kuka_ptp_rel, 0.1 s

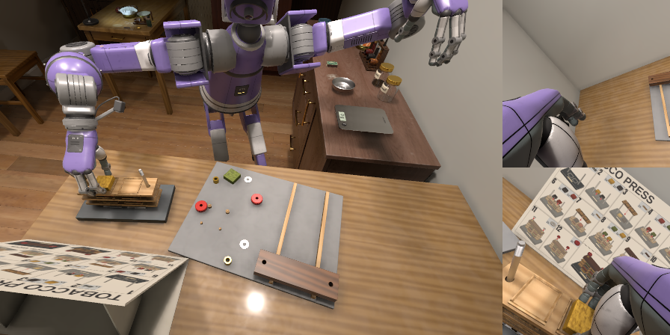R joints 139 113 -95 127 71 -70 34, 379 -463 931, 0 0 -100, 95 -30 0, 40, tips 15 18 125, 24 72 126, 6 73 125, -10 42 56. L joints 160 66 -69 106 96 -110 40, 419 300 1215, 0 0 -100, -100 0 0, 96, tips 15 12 123, 21 -106 124, 4 -106 125, -13 -107 122. Torso joints 331. Base. Camera 837 -228 1438, -61 22 -76, 29 96 4

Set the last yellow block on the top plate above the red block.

R: PTP_REL {A1 0.13, A2 -0.20, A3 1.13, A4 -0.08, A5 0.79, A6 -1.00, A7 -0.21}
R: GRIP(50.1)
R: SET_thumb({thumb_x 0.0, thumb_y -5.2, thumb_z 0.0})
R: SET_index({index_x -0.1, index_y 7.6, index_z 0.0})
R: SET_middle({middle_x 0.0, middle_y 6.7, middle_z 0.0})
R: SET_ring({ring_x 0.0, ring_y -0.2, ring_z 3.7})
